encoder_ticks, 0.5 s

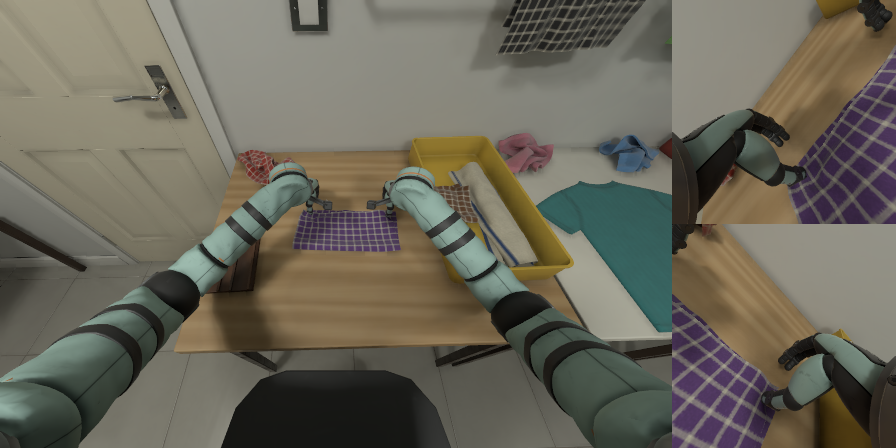R joints 42 22 -26 91 39 -93 67, 591 -145 27, 4 0 -100, 100 -4 4, 43, tips 13 12 104, 18 67 105, 4 67 105. L joints 49 18 -34 83 40 -87 63, 600 65 26, 4 -1 -100, -99 14 -4, 42, tips 12 -13 105, 18 -67 105, 3 -67 105. Torso joints 235. Base. Head 0 46. Camera 143 0 550, 59 0 -81, 0 -100 0
2521,2300,1752,3081,2488,985,2813,43,13,12,104,18,67,105,4,67,105,2608,2252,1663,2989,2507,1058,2762,42,12,-13,105,18,-67,105,3,-67,105,235,0,0,2048,2047,2569

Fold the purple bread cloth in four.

2521,2309,1753,3096,2492,995,2797,49,13,9,104,18,70,105,4,70,105,2604,2259,1664,3006,2497,1067,2759,49,13,-9,104,18,-70,105,3,-70,105,235,0,0,2048,2047,2569
